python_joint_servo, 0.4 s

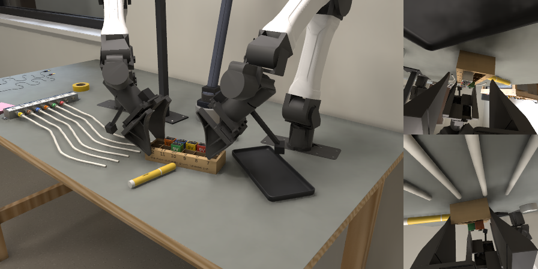R joints 41 11 123 16 53 -46, 297 3 25, -8 72 -69, -99 -11 0, 62. L joints 13 -16 141 37 49 -62, 272 165 49, 9 -70 -71, 99 13 0, 75. Camera 972 535 429, -79 -46 -40, -51 86 0
right.servo_j([0.707, 0.184, 2.148, 0.279, 0.932, -0.799])
right.gripper.move(0.062)
left.servo_j([0.231, -0.287, 2.454, 0.637, 0.851, -1.078])
left.gripper.move(0.075)

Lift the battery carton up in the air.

right.gripper.move(0.052)
left.servo_j([0.208, -0.240, 2.529, 0.517, 0.821, -1.102])
left.gripper.move(0.074)
